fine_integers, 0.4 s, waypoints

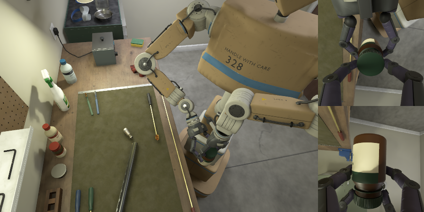R 358 25 150, 46 79 -41, -86 50 0, 54, tips 0 -40 146, 0 31 146. L 361 24 202, 1 3 -100, -83 55 1, 46, tips 0 31 146, 0 -32 146. Camera 744 -20 918, -51 -29 -81, -55 83 5
35789,2504,15031,-10221,17826,6690,5405,0,-3955,14560,0,3109,14555,36110,2431,20219,-14707,27490,299,4611,0,3120,14564,0,-3151,14648

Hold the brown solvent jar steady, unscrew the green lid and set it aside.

35776,2510,15098,-10217,17819,6694,3914,0,-841,13740,0,-1293,12658,36184,2404,20525,-14963,27320,287,3148,0,-71,13390,0,1260,12674
